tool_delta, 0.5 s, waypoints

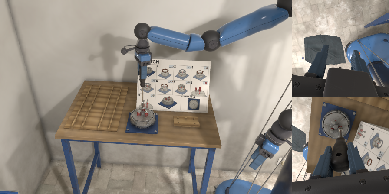R -13 623 1133, 0 100 0, -36 0 93, 31. L 437 776 707, -34 94 -1, 42 17 89, 50. Base. Camera 920, 1 56 83, 100 -1 0

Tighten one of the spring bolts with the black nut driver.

R497495498500501378491 L500500500 B500500500
